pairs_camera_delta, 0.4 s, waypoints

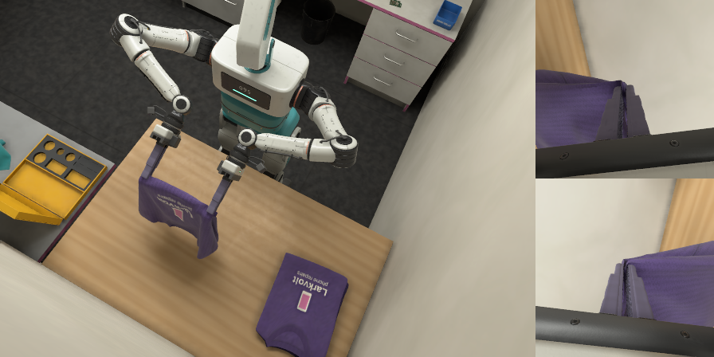R -401 -13 1350, -46 89 1, 12 5 99, 6. L -181 101 1317, -47 89 1, -12 -5 -99, 7. Base. Camera 2456, 8 -41 -91

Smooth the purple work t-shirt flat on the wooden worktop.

R: position x=+0 y=+0 z=+0 rotation rx=-0.1 ry=+0.0 rz=+0.0 grip=+1 | L: position x=+0 y=+0 z=+0 rotation rx=-0.1 ry=-0.1 rz=+0.0 grip=-1 | base forward=-5 left=+0 turn_left=-2.6
